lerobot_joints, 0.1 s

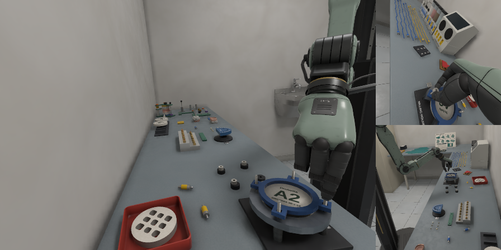R joints -21 8 100 0 -72 0, 590 221 111, 0 0 -100, 93 36 0, 1, tips 20 42 149, 22 71 150, 8 54 76, -13 51 67. Torso joints 749. Camera 929 355 317, -44 -86 -25, -88 48 -8
{"j1.pos": -21.4, "j2.pos": 8.5, "j3.pos": 100.2, "j4.pos": -0.1, "j5.pos": -71.8, "j6.pos": 0.0, "grip.pos": 1, "thumb_x.pos": 20.1, "thumb_y.pos": 42.0, "thumb_z.pos": 148.6, "index_x.pos": 21.6, "index_y.pos": 71.1, "index_z.pos": 150.4, "middle_x.pos": 7.9, "middle_y.pos": 53.7, "middle_z.pos": 75.6, "ring_x.pos": -13.4, "ring_y.pos": 51.4, "ring_z.pos": 67.4, "t1.pos": 748.8}

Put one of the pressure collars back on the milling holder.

{"j1.pos": -21.4, "j2.pos": 8.3, "j3.pos": 99.6, "j4.pos": 0.0, "j5.pos": -71.0, "j6.pos": 0.0, "grip.pos": 0, "thumb_x.pos": 20.4, "thumb_y.pos": 51.6, "thumb_z.pos": 145.6, "index_x.pos": 23.2, "index_y.pos": 60.4, "index_z.pos": 147.2, "middle_x.pos": 7.9, "middle_y.pos": 53.2, "middle_z.pos": 76.1, "ring_x.pos": -13.3, "ring_y.pos": 51.0, "ring_z.pos": 67.6, "t1.pos": 748.8}
